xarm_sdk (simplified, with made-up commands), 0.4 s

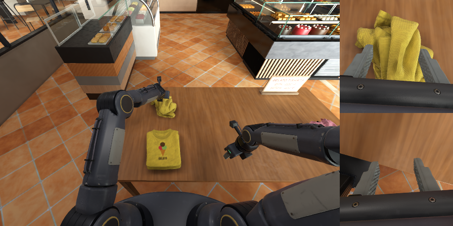R 330 -288 983, 15 0 -99, 38 -92 6, 51. L 770 52 950, 67 -6 -74, -10 -100 0, 69. Base. Head 0 49. Camera 51 -1 1592, 66 0 -75, 0 -100 0
right.set_servo_cartesian([330.1, -288.0, 983.3, 176.6, -7.9, 23.2])
right.set_gripper_position(396)
left.set_servo_cartesian([770.1, 51.7, 949.6, -179.7, -41.9, -5.9])
left.set_gripper_position(530)
base.move(0.0, 0.0, 0.0)
head.move(0.0, 48.7)

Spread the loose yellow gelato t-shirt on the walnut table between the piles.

right.set_servo_cartesian([330.3, -288.0, 983.3, 176.5, -7.9, 23.2])
left.set_servo_cartesian([794.2, 41.6, 910.1, -180.0, -43.7, -5.7])
left.set_gripper_position(430)
head.move(0.1, 48.7)
